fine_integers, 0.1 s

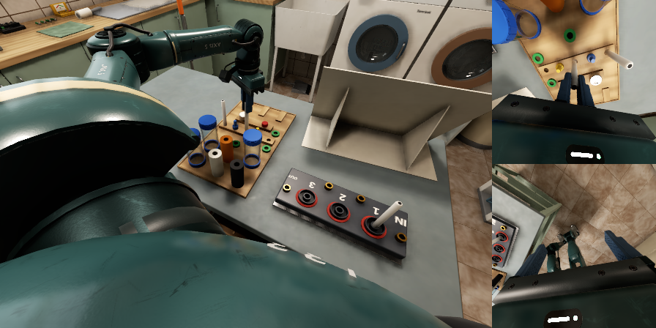R 327 -336 294, 1 -1 -100, -38 -92 1, 110. L 460 501 127, -1 0 -100, 14 99 0, 12. Base. Head 50 49. Camera 80 59 519, 42 50 -76, 76 -65 0
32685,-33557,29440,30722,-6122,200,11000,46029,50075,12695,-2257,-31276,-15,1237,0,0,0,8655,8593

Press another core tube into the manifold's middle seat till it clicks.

32681,-33565,29438,30723,-6122,201,11000,45841,48003,15995,-3075,-31207,-18,25,1,1,0,8628,8591
